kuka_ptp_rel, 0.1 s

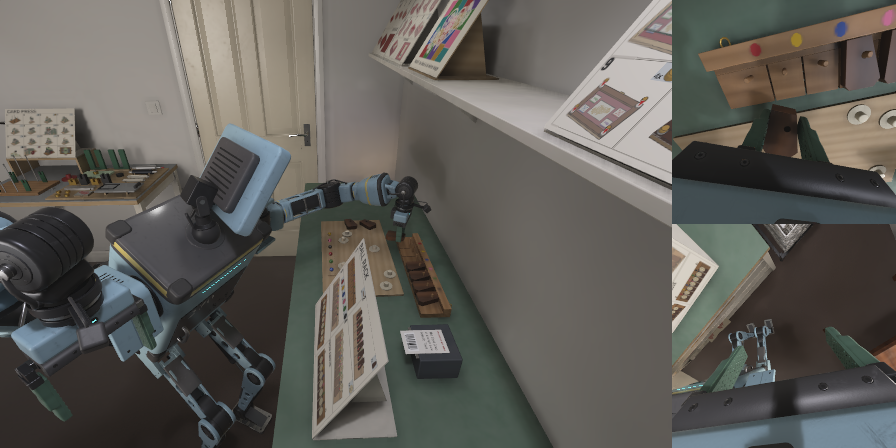R joints 33 136 30 91 140 -109 23, 376 -381 385, 0 0 -100, 0 -100 0, 110. L joints 119 73 -69 72 -97 106 2, 496 604 91, -2 0 -100, 8 -100 -1, 38. Torso joints 310. Base. Camera 794 -489 793, -41 76 -51, 88 47 0

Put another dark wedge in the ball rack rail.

L: PTP_REL {A1 0.21, A2 -3.81, A3 -0.10, A4 -4.55, A5 -1.21, A6 -0.47, A7 5.19}
L: GRIP(28.5)
